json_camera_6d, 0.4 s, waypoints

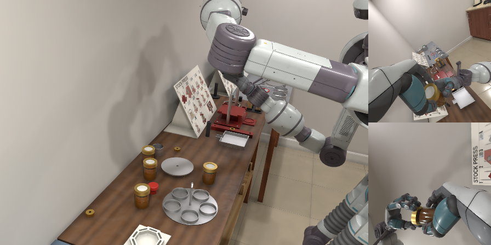R 189 -278 1571, -41 -43 -80, -75 -34 57, 48, tips 20 22 153, 34 88 154, 9 92 154. L 188 -326 1536, -8 88 47, -35 41 -84, 49, tips 20 -22 153, 34 -91 155, 8 -91 154. Base. Camera 862, 7 -90 -43
{"right": {"position": [0.189, -0.278, 1.571], "rotation": [0.520, -0.834, 0.185, -0.750, -0.343, 0.565], "gripper": 0.048, "thumb": [0.020, 0.022, 0.153], "index": [0.034, 0.088, 0.154], "middle": [0.009, 0.092, 0.154]}, "left": {"position": [0.188, -0.326, 1.536], "rotation": [0.932, 0.230, -0.279, -0.353, 0.412, -0.840], "gripper": 0.049, "thumb": [0.020, -0.022, 0.153], "index": [0.034, -0.091, 0.155], "middle": [0.008, -0.091, 0.154]}, "base": [0.000, 0.000, 0.000]}

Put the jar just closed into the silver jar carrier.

{"right": {"position": [0.190, -0.277, 1.571], "rotation": [0.502, -0.844, 0.190, -0.769, -0.334, 0.545], "gripper": 0.053, "thumb": [0.018, 0.018, 0.153], "index": [0.034, 0.092, 0.154], "middle": [0.009, 0.095, 0.154]}, "left": {"position": [0.189, -0.327, 1.536], "rotation": [0.937, 0.225, -0.266, -0.339, 0.416, -0.844], "gripper": 0.034, "thumb": [0.018, -0.057, 0.143], "index": [0.031, -0.074, 0.151], "middle": [0.008, -0.076, 0.150]}, "base": [0.000, 0.000, 0.000]}
